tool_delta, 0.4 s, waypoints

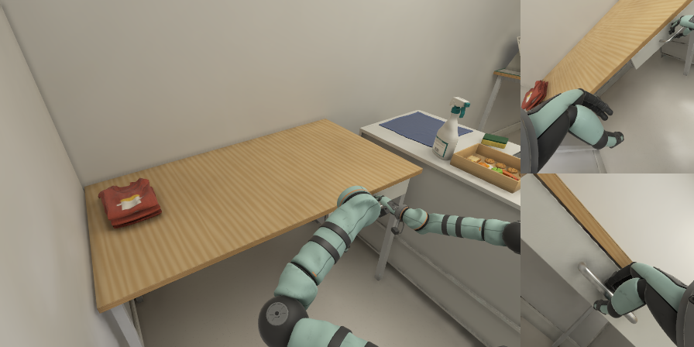R 440 825 975, -33 74 59, -36 -67 65, 14, tips 13 25 105, 18 54 105, 3 51 105. L 190 621 586, 16 98 -11, 48 -17 -86, 33, tips 13 -17 104, 18 -62 106, 4 -62 105. Base. Camera 1523, -2 55 84, 100 4 0

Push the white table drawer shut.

R499501492500500500531t500490500i500508500m500537499 L500500500501500500499t500500500i500499500m500500500 B500500500
